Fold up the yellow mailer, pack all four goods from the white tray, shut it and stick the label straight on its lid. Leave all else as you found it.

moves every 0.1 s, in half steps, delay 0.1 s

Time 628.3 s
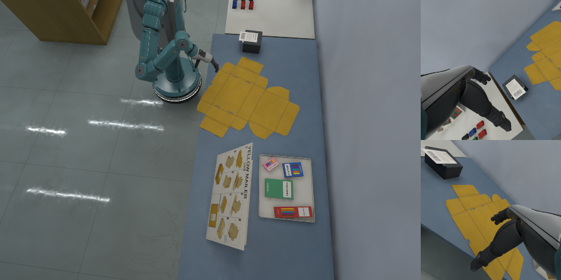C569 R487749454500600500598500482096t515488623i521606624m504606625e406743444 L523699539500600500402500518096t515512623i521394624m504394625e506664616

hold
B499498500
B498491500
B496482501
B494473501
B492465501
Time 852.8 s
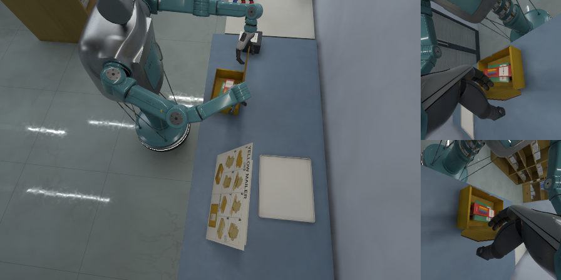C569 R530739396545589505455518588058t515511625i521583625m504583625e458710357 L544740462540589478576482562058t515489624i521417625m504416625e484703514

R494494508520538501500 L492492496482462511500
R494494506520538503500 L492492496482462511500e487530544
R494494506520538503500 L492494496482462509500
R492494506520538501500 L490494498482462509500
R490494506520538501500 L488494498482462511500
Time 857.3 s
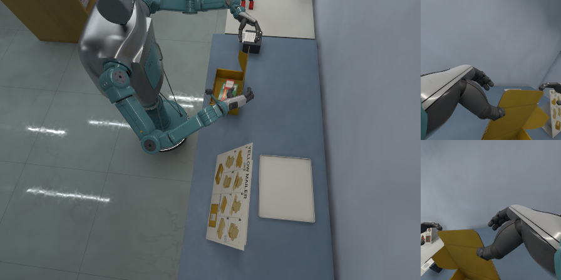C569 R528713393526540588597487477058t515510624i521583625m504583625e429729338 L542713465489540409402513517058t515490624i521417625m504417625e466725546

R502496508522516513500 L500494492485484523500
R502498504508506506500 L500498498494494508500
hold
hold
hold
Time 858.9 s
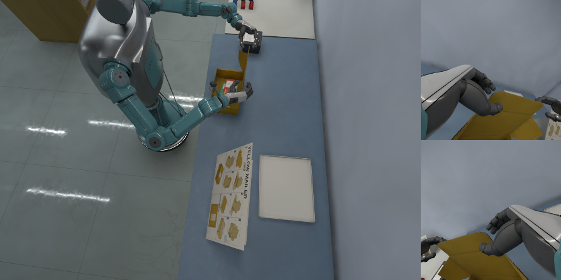C569 R531714401532531590594501467033t515522624i521569625m504569625e432733344 L542714455495531405400499505032t515478624i521432626m505431625e466727544

R505506518t500504500i500496500m500495500e508498506 L499506482t500496500i500506500m500505500
R502502512498498496500t500504500i500495500m500495500e502498500 L498502488500502496500t500496500i500506500m500505500
R500500504496496492500t500505500i500495500m500495500 L498500496500502492500t500495500i500506500m500505500
R498500500496496490500t500505500i500495500m500495500 L498500502500502490500t500495500i500506500m500505500
R498502498498498490500t500505500i500495500m500495500 L498500502500504490500t500495500i500506500m500505500
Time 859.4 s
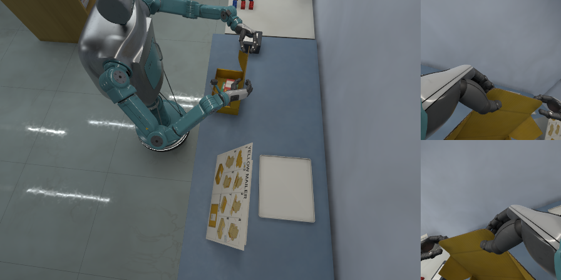C569 R532716405531531590595498468020t515527624i521563625m504562625e433734345 L541715452495531405400502506018t516473624i521441626m505439625e466728542

R498500500498498490500t500505500i500495500m500495500 L498500500500504488500t499495500i500507500m500505500
R498500500496496490500t500505500i500495500m500495500 L498500500498504488500t499495500m500505500
R496500500496496490500t500505500i500495500m500495500 L498500500498504490500t500495500m500505500
R496500500498496490500t500505500i500495500m500495500 L498500502500502490500t500495500m500505500
R498500500498496490500t500505500i500495500 L496500500500502490500t500495500
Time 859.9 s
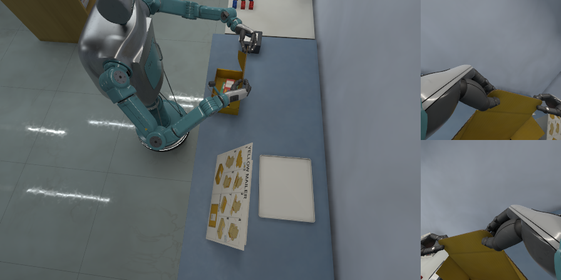C569 R531716405531531590595487471004t516535625i521555626m504553626e431734344 L541715452495531405401513510002t515465625i521448626m505447626e465730542

R498500500496496488500t500505500 L494500500500504488500t501488496i499512496m500503498
R486502504491492478500t501513495i499492496m500496497 L486504502499508476500t503475489i498521490m500507495
R476506507489488466500t503526488i498483491m500492495 L476506505499512464500t505466481i496528485m500511493
R470508507487486458500t504535480i498477487m501488493 L470508507497514456500t504467482m500509494
R470508505485486458500t504534482m501489494 L472510507496516454500t504466482i497528485m501509495
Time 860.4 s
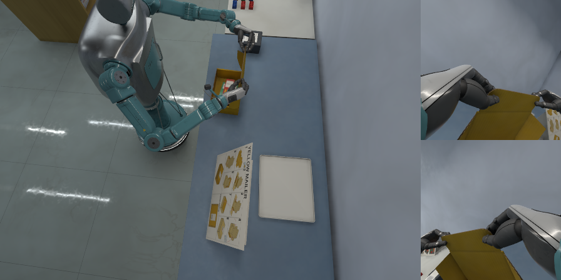C569 R528716406531531590592466480000t517539624i523552625m504550625e427735342 L537716453495531405407534516000t516461624i521449626m503451624e461735542

R472510505485486458500i496476487m501489494 L472512507498516454500
R472512505485484456500t502533482 L472514507498516454500t502467482i496529484
R472516505485484456500i498475487 L470518507498516454500
R472518505485484456500 L472522507498514454500m502506497
R472522505485484456500 L474524507498514454500
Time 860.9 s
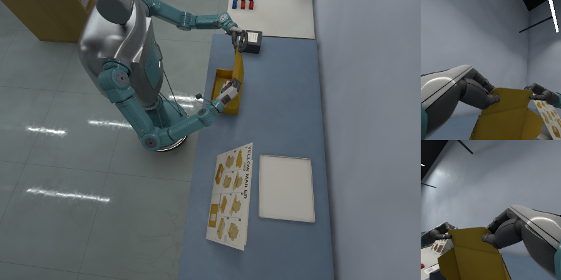C569 R520718407532531590573432498000t519540624i521553625m508549624e422746352 L529718454495530405432569526000t518461624i521448626m503453623e455745533

R476526505485484458500 L476528505499516456500
R478528505483484459500 L480530505499516456500t499467482i496530483m502504498
R480530503483484459500 L482532505500516454500
R484530503483484459500 L486532504500516454500
R486528502483484459500 L488530504501516456500
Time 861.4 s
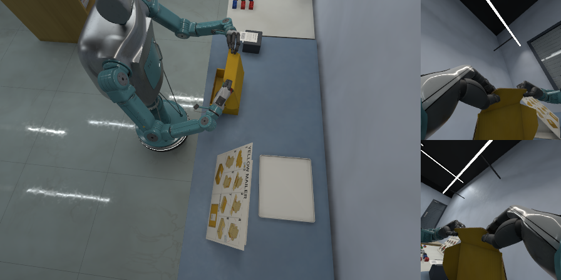C569 R513723409532530590540410516000t519539624i521551625m508550625e423752362 L522723456495530405469590530000t518462624i522449626m505451624e454748525

R488528502483484459500 L492530502501516456500
R492528500483482461500t500535481i498478488m497488494 L496528502500516454500
R496526500483482461500 L498526502500516454500
R500526498483484459500 L500526502501516456500t500466482i496528485m500508496
R502526496483484459500 L502526502501516456500
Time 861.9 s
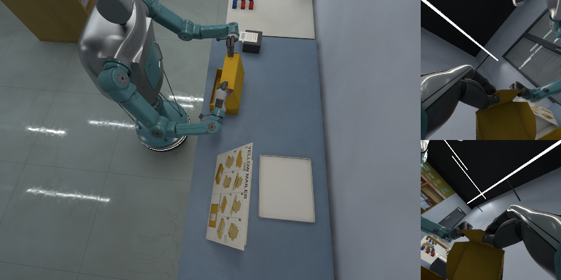C569 R511728410532530590504405530000t517539624i521551625m506551625e429750365 L520728456496529404508595529000t517462624i521450626m505450624e459745521

R504524496483484465500 L504522502503516460500
R502516496487490478500 L502516502505510474500
L502508502506506490500
R500506498
hold
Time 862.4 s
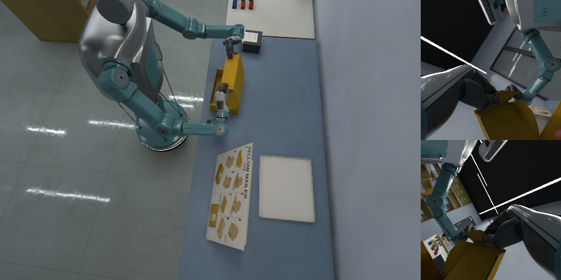C569 R511732409533528590476410537000t517538624i521551625m505551625e436746367 L520732456495528404536590525000t516462624i521450626m505449624e466739517

hold
L500504502
R502500498498502514500t499519493i499488495m500494498 L502500502506498512500t499481493i498515494m500505498
R506492496505508534500t500501500i500499500m500499500e480510489 L508490500507492534500t500499500i500499500m500501500e481518519
R510484496512514550500t500499500i500501500m500501500e469516485 L510482500508486550500t500501500m500499500
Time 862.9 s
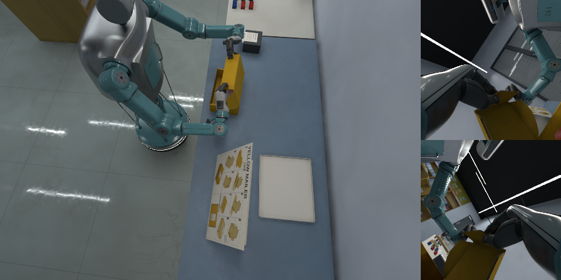C569 R512731409532529590486407535000t517537625i521551625m505551625e434747366 L521731456495529404525593527000t516463624i521449626m506449625e464740518

R514478496516516556500t500499500i500502500m500502500 L512478500508484556500t500501500i500498501m500498500
R516476495518518557500t500499499i500502499m500502499 L516476497506482558500t500501499i500498500m500498499
R518476495518518557500t500498499i500502499m500502499 L518476497506482558500t500502500i500498500m500497500
R518474493520518555500t500493500i500510500m500509500 L520474499504482558500t500507500i500488499m500491500
R518472487520518553500t499488500i500517500m500517500 L522472505504480558500t499512500i500481499m499484500
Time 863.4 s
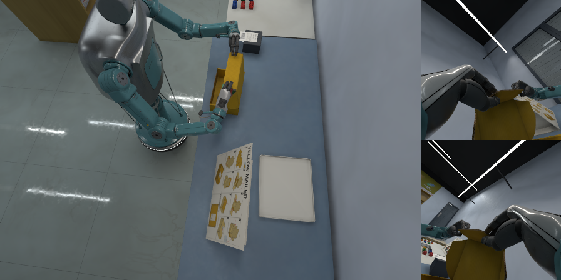C569 R516724408531531590538409518008t517534624i521557625m505557625e426750362 L525724456494531405472591532009t516467624i522443626m506443625e457746524

R511470466516516548500t499484500i500521499m500517500 L525470527504482550500t499516500i500477497m499484500
R502468434509514538500t499483500i500518500m500517500e474472433 L526466561505486538500t499518500i499481498m499483500e498478564
R503476412497510530500t499485500i500514500m500514500e483454421 L537476581515490528500t500516500i499487500m499485500e514458572
R517494405481506529500t500491500 L553496582529494521500t500509500i500494501e534438561
R533520419469504531500 L566520562541496517500t500503500e549428538
